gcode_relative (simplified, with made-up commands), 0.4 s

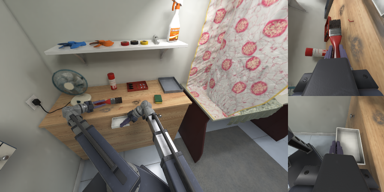R 275 405 848, -59 51 -63, 71 70 -10, 2. L 323 637 916, 93 -12 -34, -36 -37 -86, 22. Camera 30 49 1468, 64 42 -65, 55 -84 0

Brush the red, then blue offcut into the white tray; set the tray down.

T1 G91 G1 X0.3 Y0.0 Z-10.6 A0.0 B0.0 C0.0 S0.0
T2 G91 G1 X-0.5 Y-0.4 Z-12.9 A0.0 B0.0 C0.0 S0.9
